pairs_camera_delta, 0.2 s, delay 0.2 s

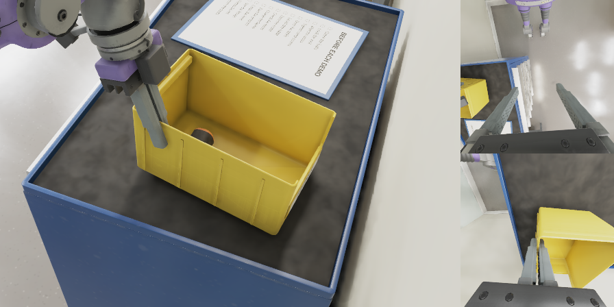R -91 -24 700, 20 72 66, 46 -66 59, 3. L -406 -210 615, -6 65 76, -94 -30 18, 80. Camera 1591, 6 -65 -76

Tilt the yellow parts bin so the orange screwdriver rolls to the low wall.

R: position x=+20 y=-19 z=-38 rotation rx=+6.0 ry=-8.2 rz=+7.8 grip=-2 | L: position x=+0 y=+0 z=+0
